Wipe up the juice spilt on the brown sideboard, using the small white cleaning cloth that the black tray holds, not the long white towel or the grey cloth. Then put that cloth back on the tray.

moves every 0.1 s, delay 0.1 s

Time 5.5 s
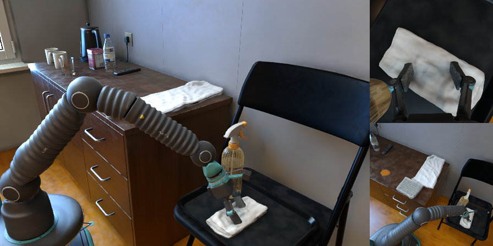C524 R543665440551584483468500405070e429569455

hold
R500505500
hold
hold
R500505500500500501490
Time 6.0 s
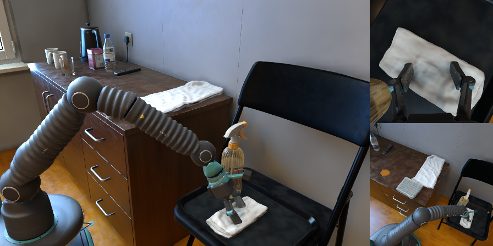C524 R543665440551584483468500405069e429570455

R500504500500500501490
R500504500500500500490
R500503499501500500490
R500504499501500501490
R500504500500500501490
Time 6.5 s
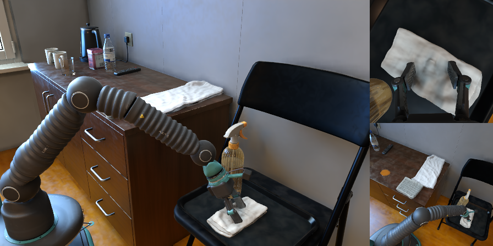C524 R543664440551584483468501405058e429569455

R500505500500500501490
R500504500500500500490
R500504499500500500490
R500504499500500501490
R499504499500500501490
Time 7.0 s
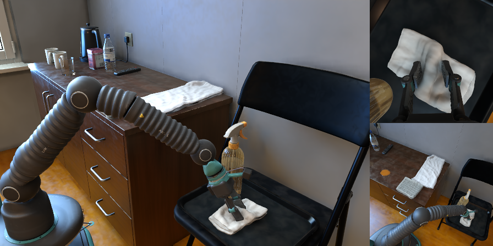C524 R543664440551584483468500405036e429569455

R499504500500500501490
R500504500500500501490
R500503500500500501490
R500503499500500500490
R500503499500500500491
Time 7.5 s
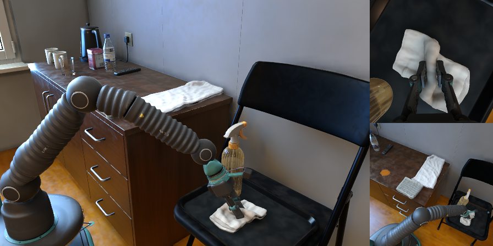C524 R543663440551585483468500405016e429569455

R500503500500500501493
R500503500500500501494
R500503500500501500494
R500503500500501500494
hold
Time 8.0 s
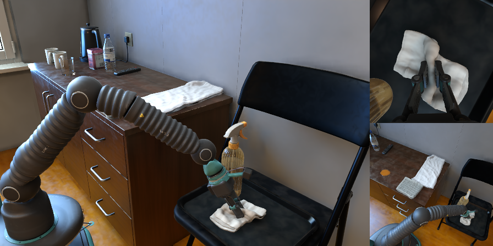C524 R543663440551584483468500405012e429569455

hold
R498497498
R497490497
R494476495
R492464493500501501500
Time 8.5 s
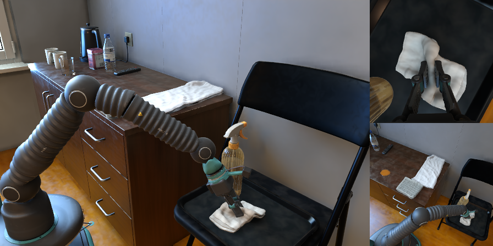C524 R542661440550585483468500405011e428568455

R489455494
R487452497501501501500
R483449501
R481449505
R480449507500500501500
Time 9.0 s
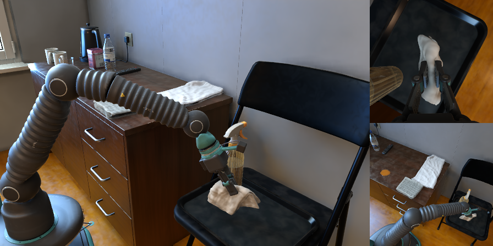C524 R535636438549585483467500406011e416560455

R480449508500499501500
R480449508500499501500
R479449509500499501500
R479450509501499502500
R478450510
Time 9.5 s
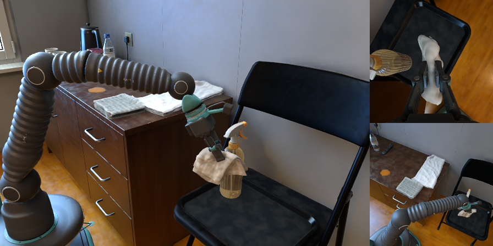C524 R524609443549586484468500405011e401553457

R477452513500498501500
R475454516500498501500
R473458520501498502500
R471461525501497502500
R469466530500496501500
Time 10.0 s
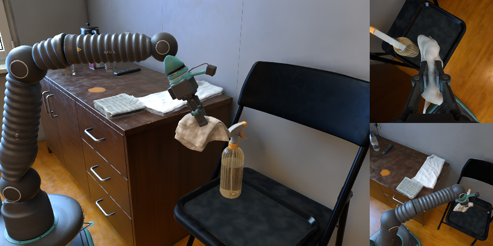C524 R511585451547587486471500404011e389549458

R468471534500495501500
R467478538501494502500
R466484540501493502500
R466490542501492502500
R467494544500492502500
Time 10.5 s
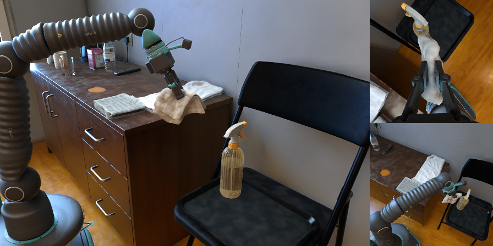C524 R494572471547588491481500402011e376546461

R468498545500491502500
R467500545501491501500
R467500545501491501500
R467500546501490501500
R468501546501489501500
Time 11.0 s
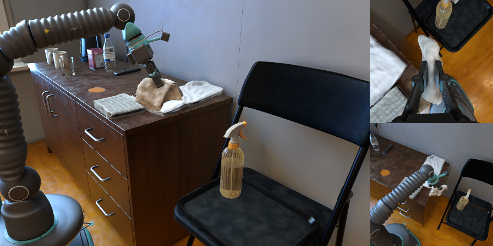C524 R477571495546589498496499400011e365545460

R468501546501489501500
R468501546501489501500
R467500546500488501500
R467501546500488501500
R468501547501488501500
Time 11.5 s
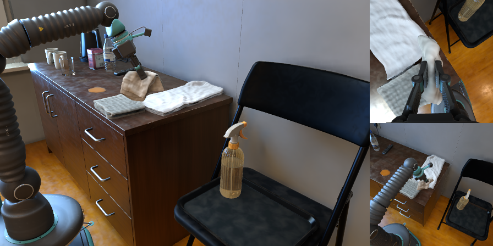C524 R460571519545589506516499401011e360545458

R468501547501488500500
R468501546501488500500
R468501546501487501500
R468501547501487501500
R467502547501487500500
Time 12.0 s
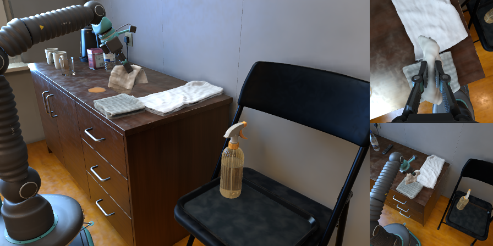C524 R443571543542589516536500407011e362545459

R467504546501487500500
R466507545501488500500
R466510545501488500500
R466513543501488500500
R467515541501488500500
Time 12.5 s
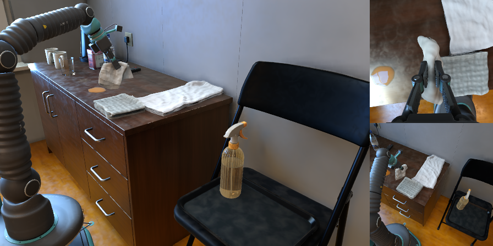C524 R425574567538589525555500416011e365545465

R469517537501489500500
R473517531501491500500
R481513522501493500500
R489508514
R495504506500498500500
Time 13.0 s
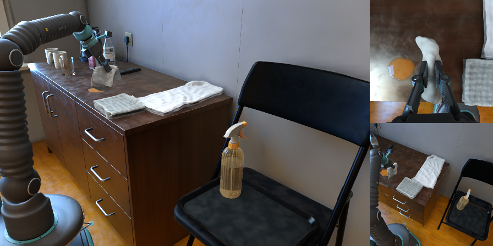C524 R412582582535588531567500426011e366546472

hold
R500500500500499500500
hold
hold
hold
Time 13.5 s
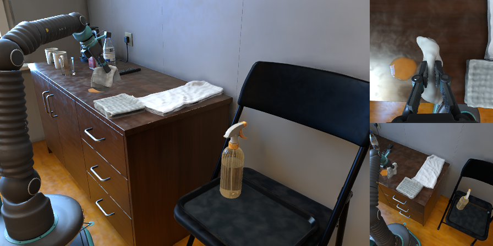C524 R411582583534588532568500426011e366546473

hold
hold
hold
hold
R498501502
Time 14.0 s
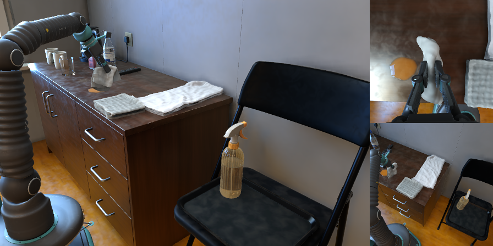C524 R411582583534588532568500426011e366546473

R494504507
R487509514
R479513522
R473514528
R472515531
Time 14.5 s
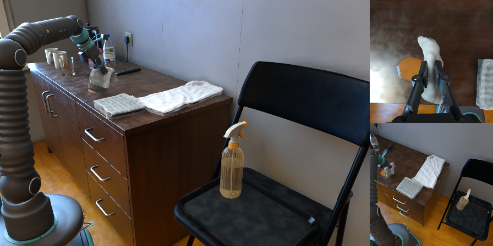C524 R404586591535588531568500426011e366547477

R473515529
R476516526
R482520521
R489526515
R495529508
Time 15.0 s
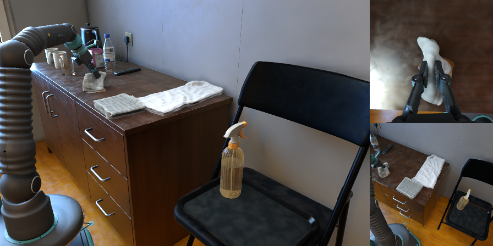C524 R392596604535588531568500426011e364549489

R498529503
R498523498
R497515494
R497507489
R499504483
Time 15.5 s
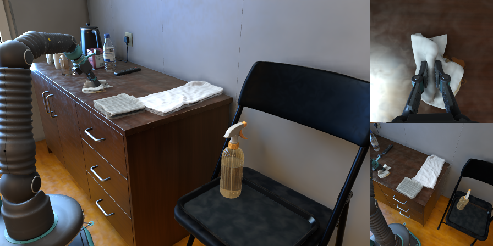C524 R391606605535588533568501427011e364549490

R504503479
R512503479
R519503487
R524502499
R520503514
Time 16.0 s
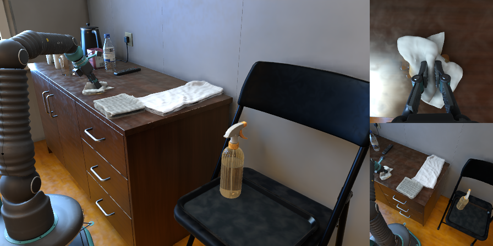C524 R395605597534588533568501427011e364548482

R511503526
R497503530
R484503529
R473503518
R468503503
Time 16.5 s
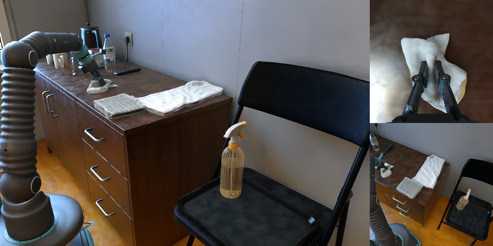C524 R395606609535588531568500426011e366551494

R471503486
R481503472
R495502464
R509502464
R521503470
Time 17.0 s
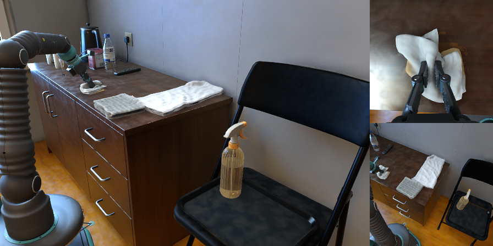C524 R386606599535588533568501427011e362548485

R530502478
R535502491
R536502505
R530503519
R521503530
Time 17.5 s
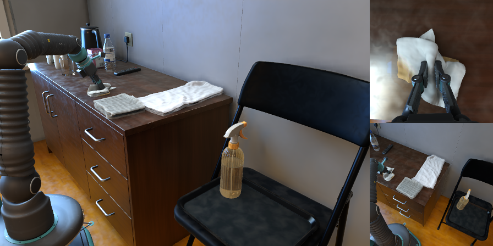C524 R401606594534589532568501427011e365547479

R509503536
R499503538
R487503535
R477503530
R469503521
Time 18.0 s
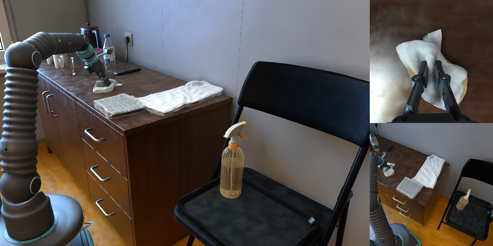C524 R402606611535588531568500426011e368552496

R465503510
R464503497
R467502485
R474502474
R484502466
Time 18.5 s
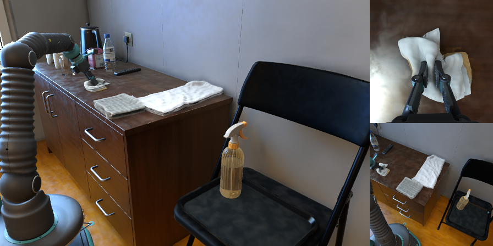C524 R385606611535588532568500427011e363552497

R496502462
R506502462
R516502466
R525503471
R533503479
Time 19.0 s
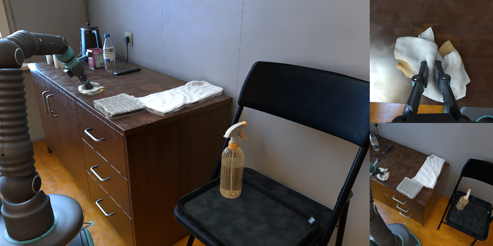C524 R386606593534588533568501427011e362547479

R537502490
R537502503
R534502515
R526503526
R516503534
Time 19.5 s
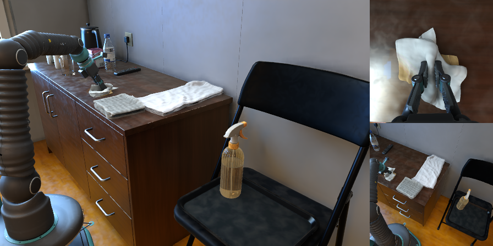C524 R403606593534589532568500426011e365547479

R505503537
R495503537
R485503534
R476503529
R468503521
